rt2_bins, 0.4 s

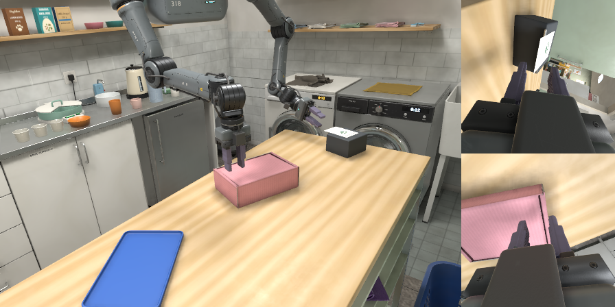R 520 -103 133, 0 0 -100, 1 -100 0, 34. L 288 452 99, 93 10 -34, 34 4 94, 36. Base. Camera 1306 -519 559, -81 42 -40, 48 88 -6

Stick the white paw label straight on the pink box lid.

0 128 128 128 128 128 128 162 155 131 119 128 128 127 156 128 128 128
